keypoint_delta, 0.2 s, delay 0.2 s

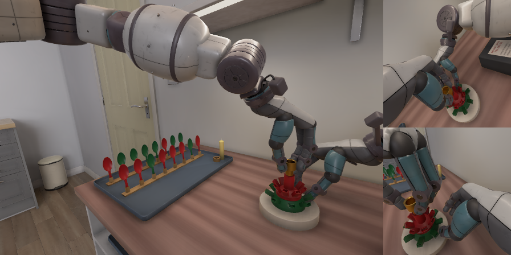R 275 280 440, -57 82 -6, -9 1 100, 40, tips 22 28 154, 34 88 154, 9 89 154. L 216 195 405, -1 100 1, -95 0 -32, 18, tips 21 -38 153, 34 -77 154, 9 -76 154. Base. Camera 323, -2 23 97, 100 7 0

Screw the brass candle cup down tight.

R499511498500500499499499508t492499499i500500500m500500500 L502500501515500513488500483t501484495i499507498m499508497 B500500500
